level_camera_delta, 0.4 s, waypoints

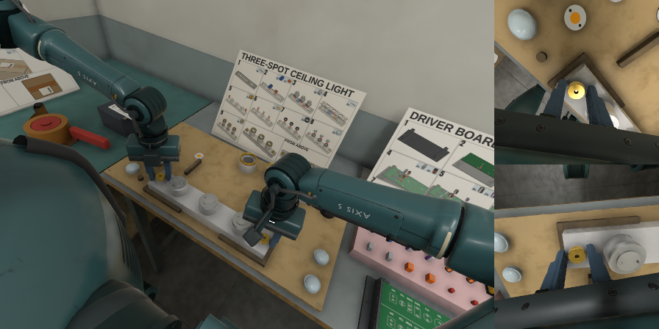R 101 467 248, 0 100 0, -93 0 37, 31. L -170 467 407, 0 100 0, 99 0 12, 31. Base. Camera 512, 9 70 71, 99 -13 0

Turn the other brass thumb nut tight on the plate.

R500499501500405500500 L500500500500398500500 B499500500
